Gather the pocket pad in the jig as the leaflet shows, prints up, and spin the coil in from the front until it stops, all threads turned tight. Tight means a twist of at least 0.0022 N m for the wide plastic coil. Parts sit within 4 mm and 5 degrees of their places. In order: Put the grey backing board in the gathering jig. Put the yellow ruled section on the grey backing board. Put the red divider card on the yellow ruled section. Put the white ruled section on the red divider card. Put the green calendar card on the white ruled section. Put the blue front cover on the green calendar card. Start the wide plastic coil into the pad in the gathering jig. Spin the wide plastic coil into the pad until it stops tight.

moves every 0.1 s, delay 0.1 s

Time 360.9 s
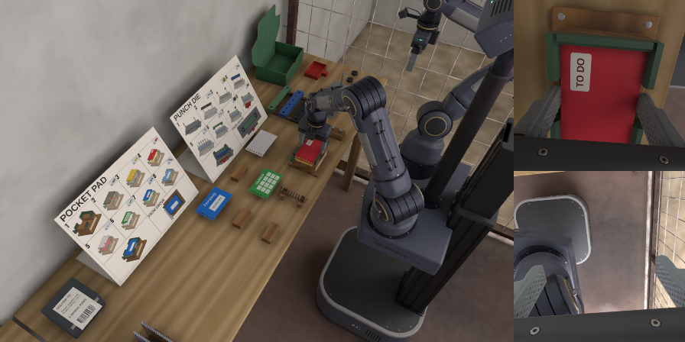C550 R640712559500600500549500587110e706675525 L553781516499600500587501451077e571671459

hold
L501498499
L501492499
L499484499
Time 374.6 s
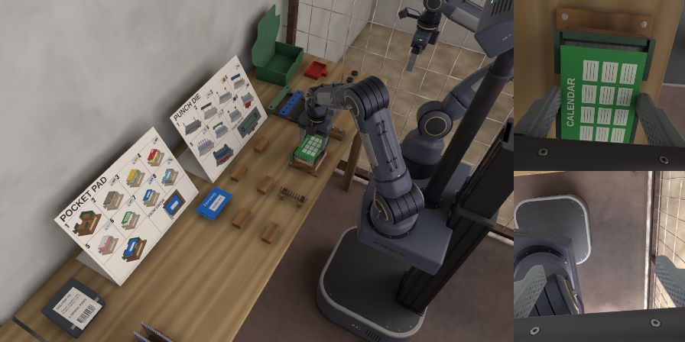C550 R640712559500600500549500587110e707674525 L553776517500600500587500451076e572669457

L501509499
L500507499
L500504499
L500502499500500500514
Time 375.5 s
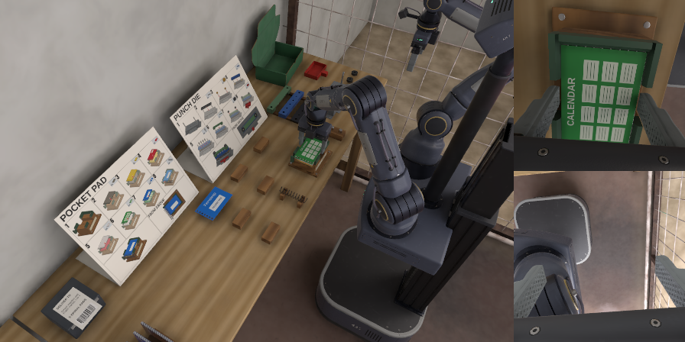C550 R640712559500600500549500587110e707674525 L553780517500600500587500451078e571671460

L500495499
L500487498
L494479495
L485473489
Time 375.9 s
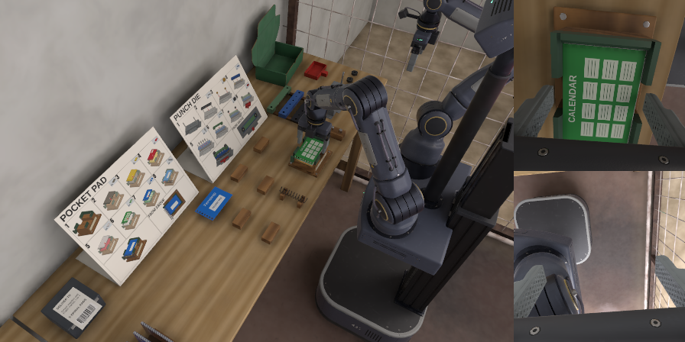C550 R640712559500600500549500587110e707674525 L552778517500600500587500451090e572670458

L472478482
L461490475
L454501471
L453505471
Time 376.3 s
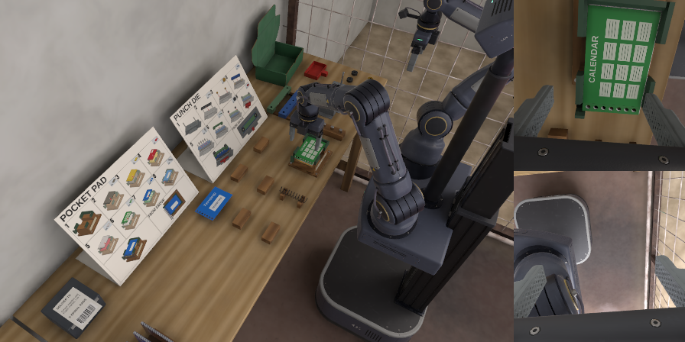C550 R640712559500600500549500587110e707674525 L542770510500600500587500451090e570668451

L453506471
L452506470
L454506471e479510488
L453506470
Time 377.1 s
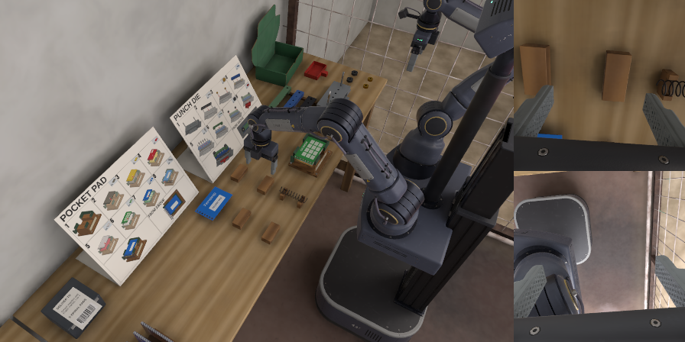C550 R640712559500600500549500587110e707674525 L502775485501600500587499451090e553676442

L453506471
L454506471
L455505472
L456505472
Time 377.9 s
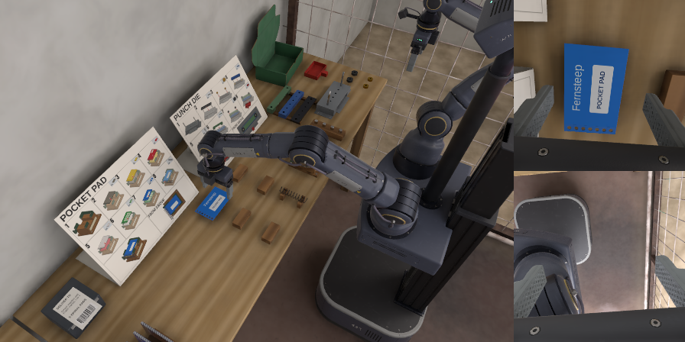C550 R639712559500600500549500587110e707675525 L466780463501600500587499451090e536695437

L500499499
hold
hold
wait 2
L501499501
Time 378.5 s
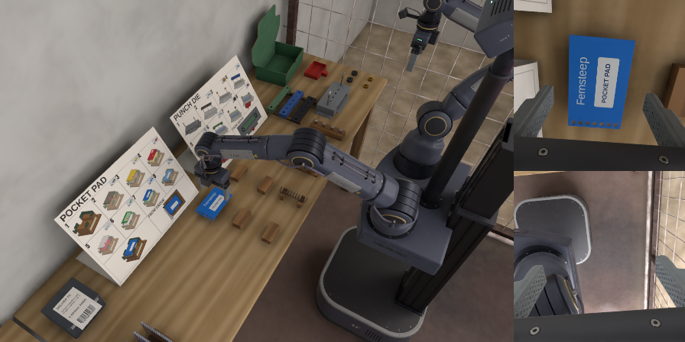C550 R640712559500600500549500587110e707675525 L465780462500600500587500451090e535696437

hold
hold
hold
L501505500
L501511500
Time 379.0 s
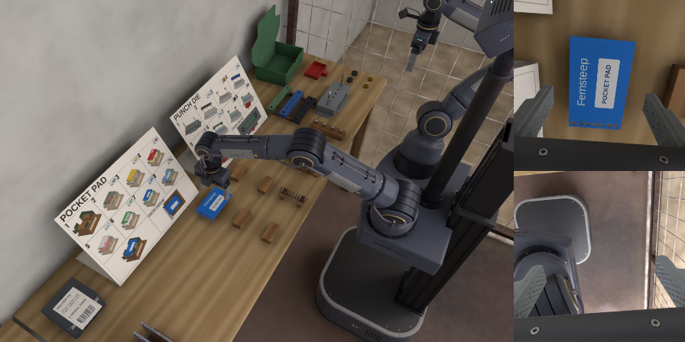C550 R640712559500600500549500587110e707674525 L465780462500600500587500451090e535696437

L501519500
L501523500
L501521500
L501515500
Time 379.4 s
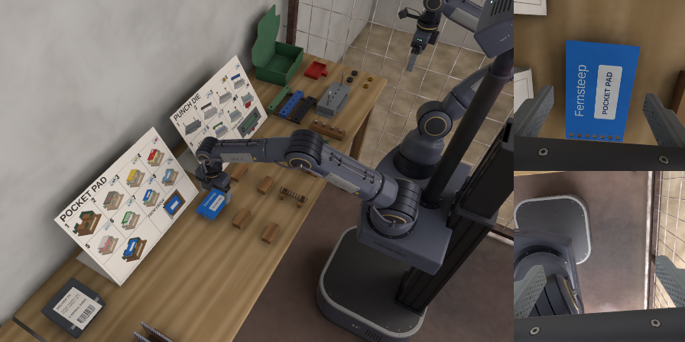C550 R639712559500600500549500587110e707674525 L465787463500600500587500451090e533699438

L501508499
L501505499
hold
hold
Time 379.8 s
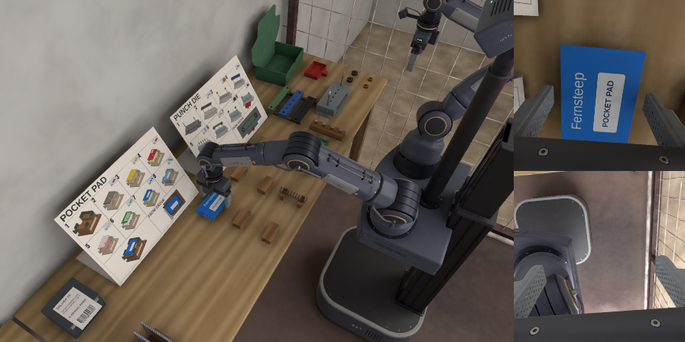C550 R639712559500600500549500587110e707675525 L465792463500600500587500451090e532701438

hold
L501499500501500500485
hold
hold
hold
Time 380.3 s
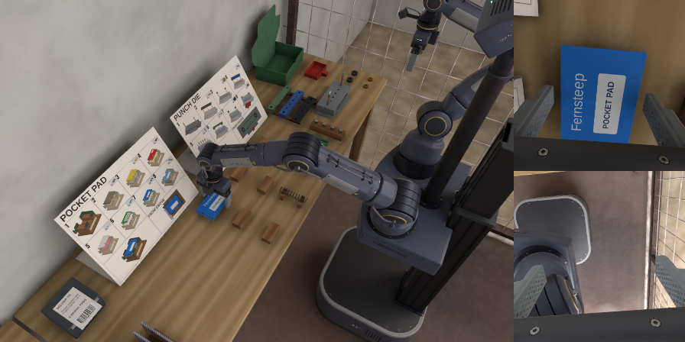C550 R640712559500600500549500587110e707675525 L465792463500600501587500451090e532701438

hold
L501499499500500501497
L501495499
L501487499
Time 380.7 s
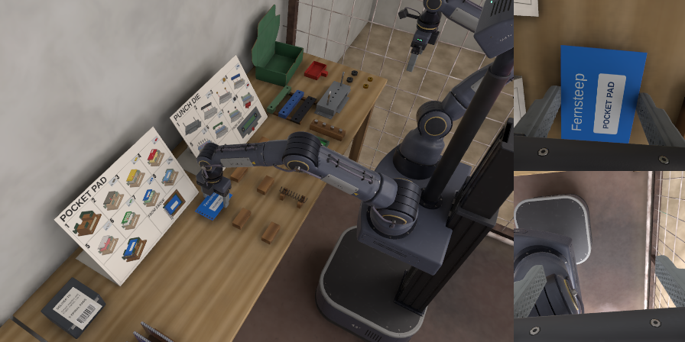C550 R639712559500600500549500587110e707674525 L465792463500600501587500451075e532701438

L503473501500500500496
L508459504500500500509
L520456511
L534466519e522470498
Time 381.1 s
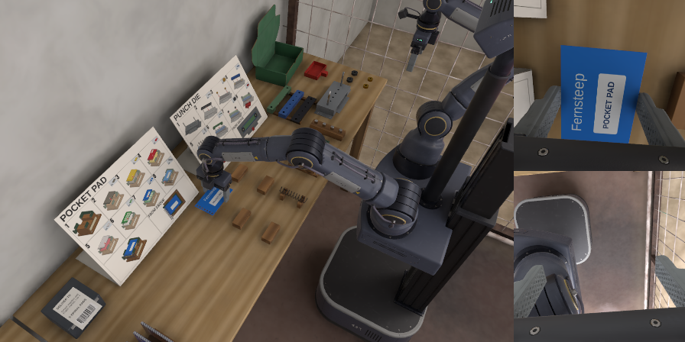C550 R639712559500600500549500587110e707675525 L466782463499600501587501451075e536695438

L543480525
L549491529
L550499529
L550501529
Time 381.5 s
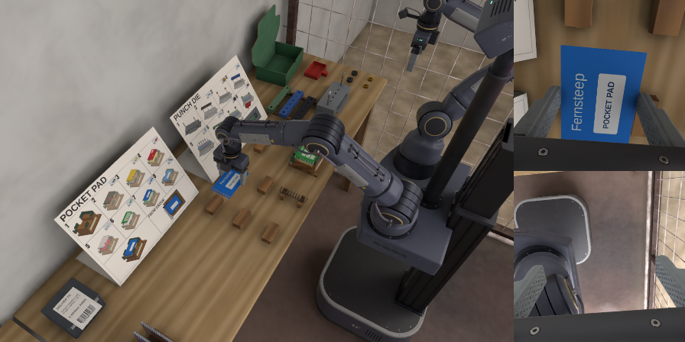C550 R640712559500600500549500587110e707675525 L482773473499600501587501451075e546683438

L550501529
L551501529
L550501528
L551502529
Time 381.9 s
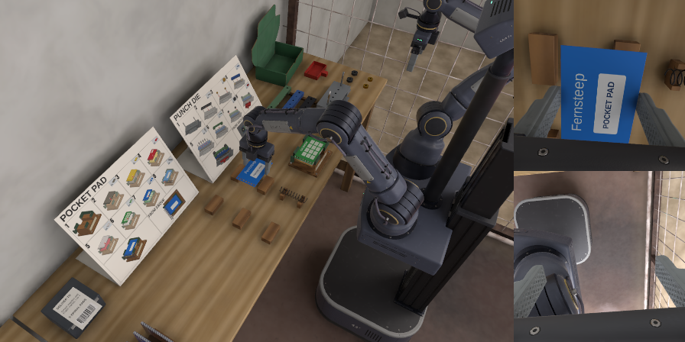C550 R640712559500600500549500587110e706675525 L503773486499600500587501451075e555675441

L550501529
L549501529
L549501529
L550502529
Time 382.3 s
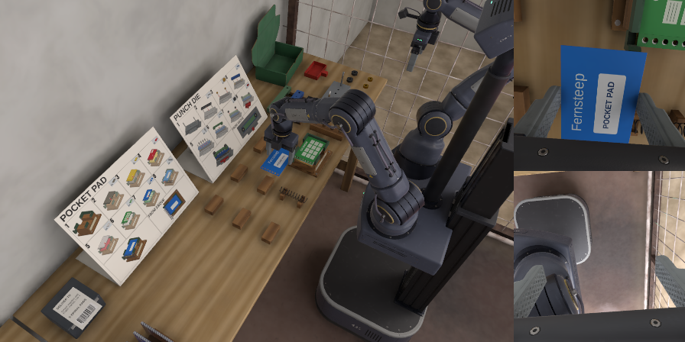C550 R640712559500600500549500587110e706675525 L524774499499600500587501451075e563671447

L550501528e514497515
L550501528
L542501524
L530501516
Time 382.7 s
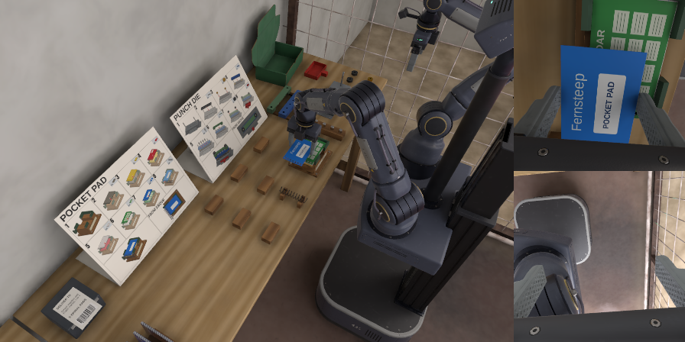C550 R640712559500600500549500587110e706675525 L544775512499600500587501451075e569670453

L516500508
L507500503
hold
L500499499
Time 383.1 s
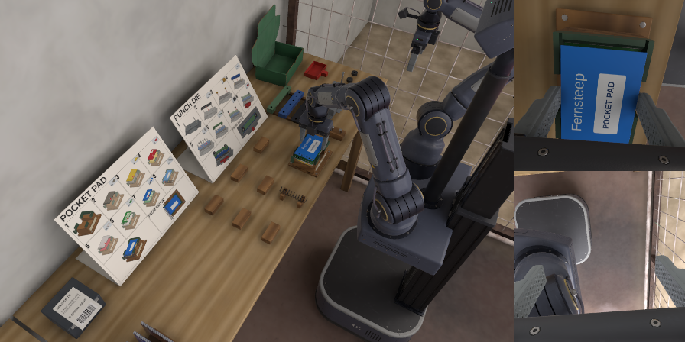C550 R640712559500600500549500587110e706675525 L553775517500600500587501451075e573669457

hold
hold
hold
L499499498
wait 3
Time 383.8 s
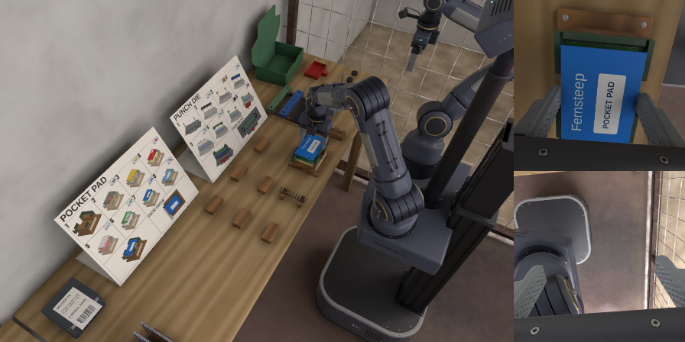C550 R640712559500600500549500587110e706675525 L553775517500600501587500451075e573669457

L500504499
L500508499
L500509499
L501508499
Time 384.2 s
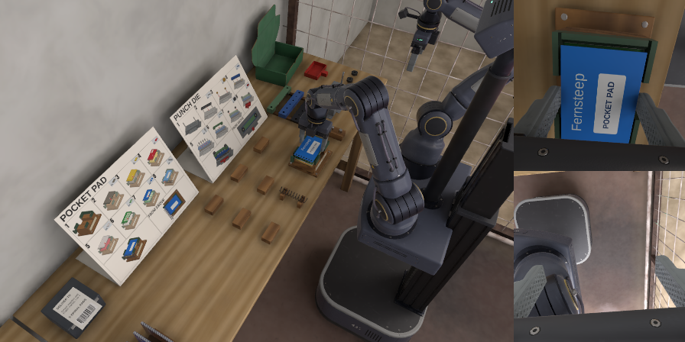C550 R640712559500600500549500587110e706675525 L553778517500600500587500451075e572670458

L501505499
L500503499500500500514
hold
hold
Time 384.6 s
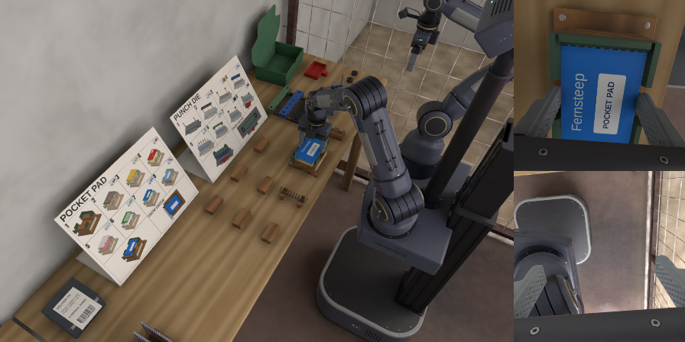C550 R640712559500600500549500587110e706675525 L553780517500600500587500451076e572671459

hold
hold
L501495499
L501490499
L501483499
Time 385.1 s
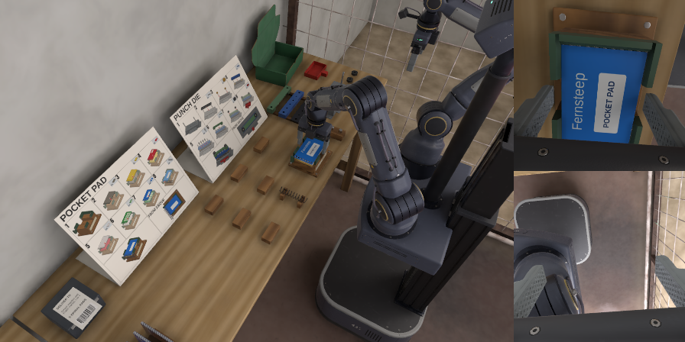C550 R640712559500600500549500587110e706675525 L553779517500600500587500451089e572671459

L500478499
L500480499
L500487499
L500493499
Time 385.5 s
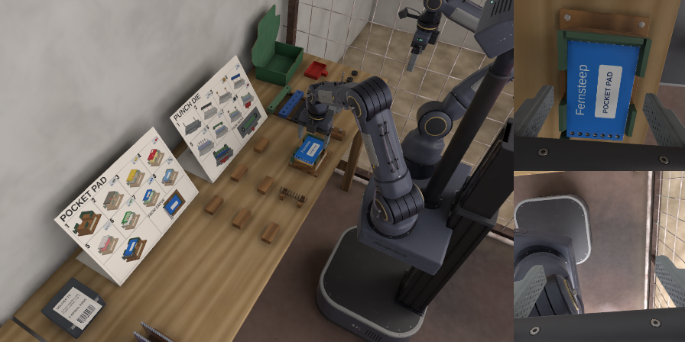C550 R640712559500600500549500587110e706675525 L553772517500600500587500451089e574668455

hold
hold
hold
B497500500
B489500500
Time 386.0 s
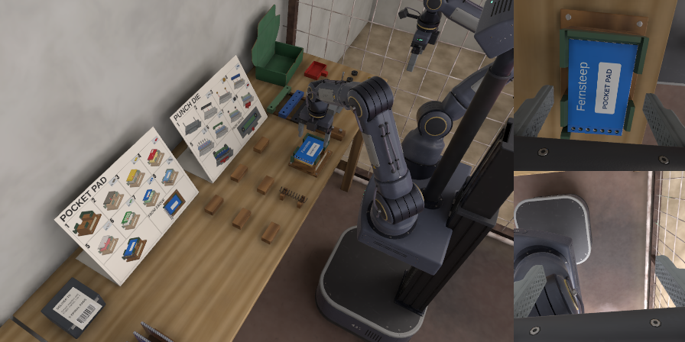C550 R640712559500600500549500587110e706675525 L553770517500600500587500451089e574668455

B476501500
B463501500
B453502499
B443502499
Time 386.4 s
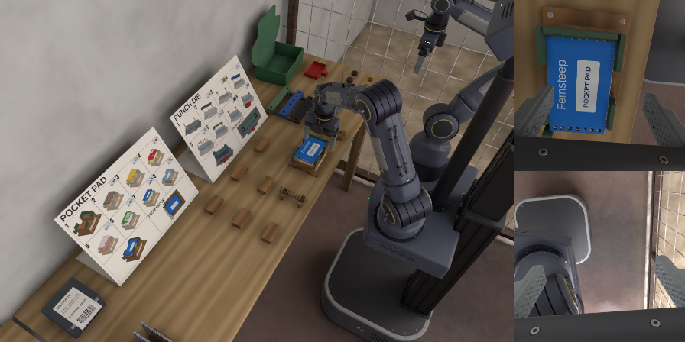C550 R647712555500600500549500587110e714675520 L560770512500600500587500451089e582668450

B437502499
B434502500
B435502500
B436502500
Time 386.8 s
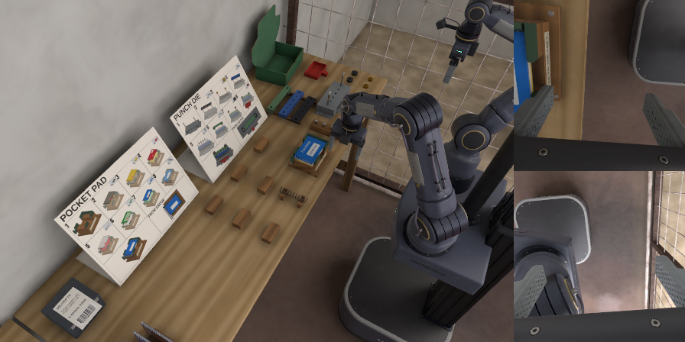C550 R670712541500600500549500587110e736675507 L582770499500600500587501451089e603668437

B442501499
B449501499
B458501499
B469501500
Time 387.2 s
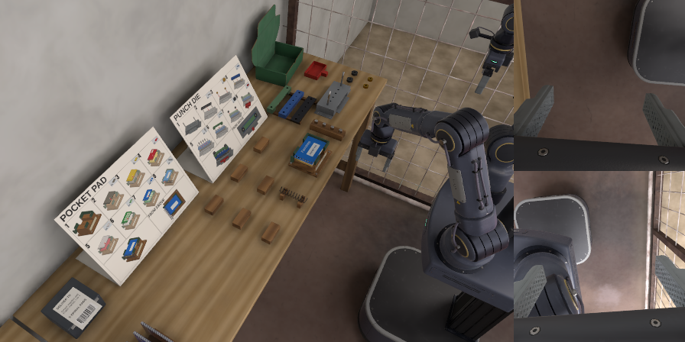C550 R691712529500600500549500587110e757675494 L604770487500600500587501451089e625668425

B482501500
hold
hold
hold
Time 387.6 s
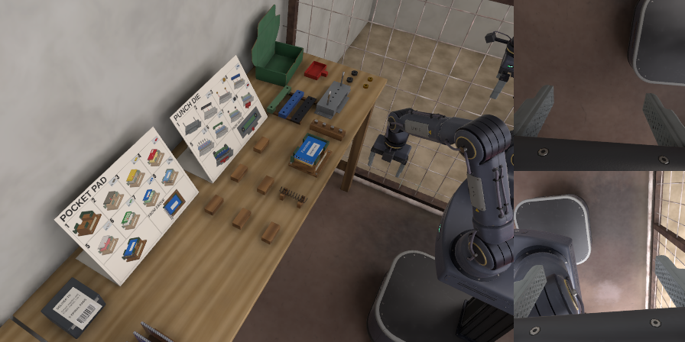C550 R699712524500600500549500587110e765675490 L612770482499600501587501451089e632668420

hold
hold
L496501497504497501460
L490504495509493502460
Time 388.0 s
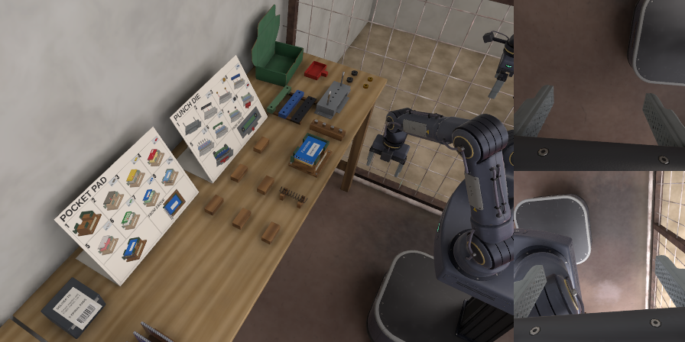C550 R698712524500600500549500587110e765675490 L611770482500600500587500451089e632668420

L482508492517488504460
L476511490524483506500
L471512487528480508460
L470511487528479508464
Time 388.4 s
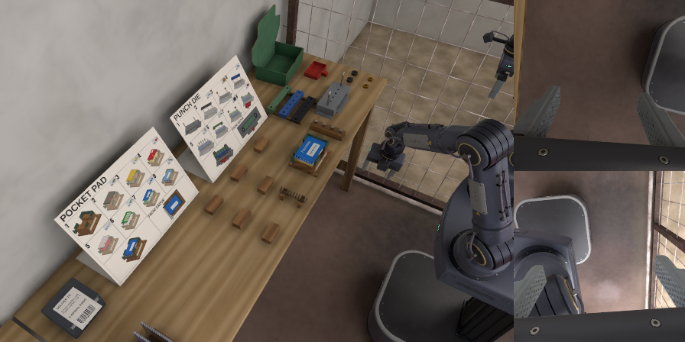C550 R698712524500600500549500587110e765675490 L604774480492597522593515467070e632665412

L469510487529479508500
L468509487529480508500
L467509485529479508500
L467508485529479508500
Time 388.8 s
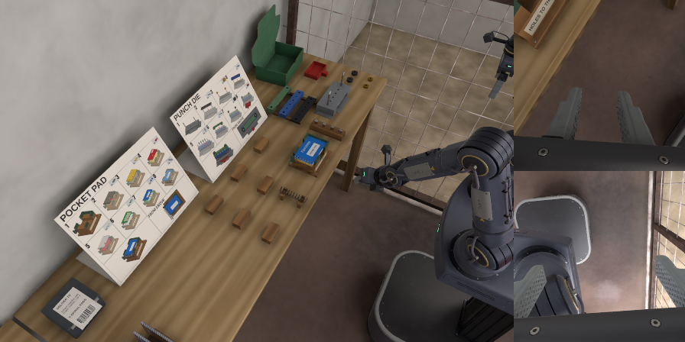C550 R698712524500600500549500587110e765675490 L591778474470579553595532506034e628666406

L467508484529479508500
L467507483529479508500e453539518
L467506482529479508500e452547520
L467507481530479509500e447558510
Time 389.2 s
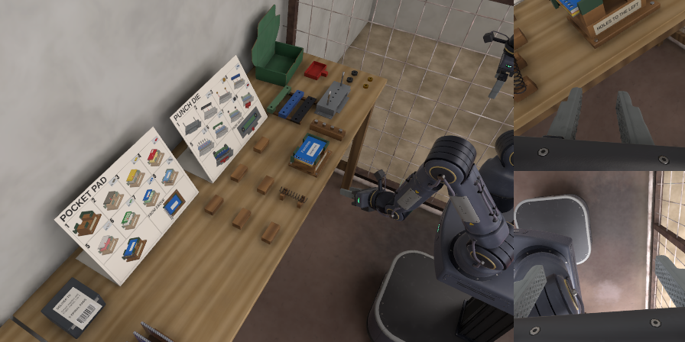C550 R698712524500600500549500587110e765675490 L577782467444550566583530547034e612677410

L467507480530479509500e444568491
L467508480529479508500e447574474
L463508487525482507500e459568467
L460510495519486506500e473557473
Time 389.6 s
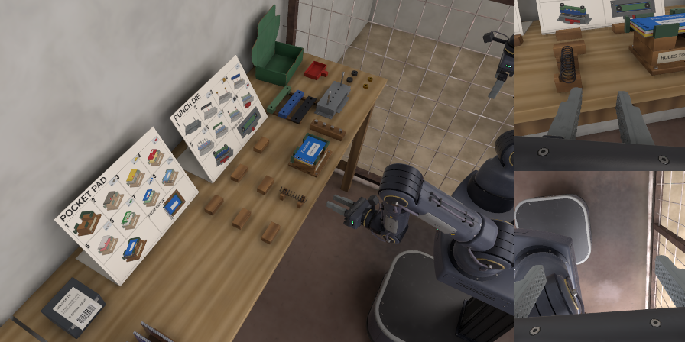C550 R698712524500600500549500587110e765675490 L564786459421515559561512578034e590703408

L468507502511492504500e487534487
L480504506505497502500
L491501505
L497500502
